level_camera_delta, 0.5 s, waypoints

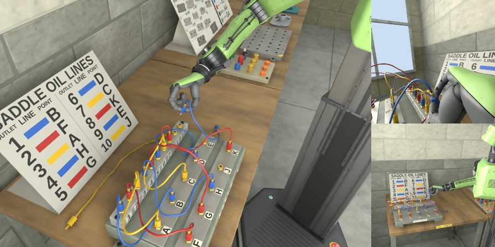R 4 532 660, -6 66 -74, -90 -36 -25, 1, tips 17 35 106, 19 58 107, 6 45 63, -10 43 56. Base. Camera 706, 2 65 76, 100 -3 0

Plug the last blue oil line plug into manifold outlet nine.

R477541502495550465499t501517491i504482487m500500500r500499500 B500500501
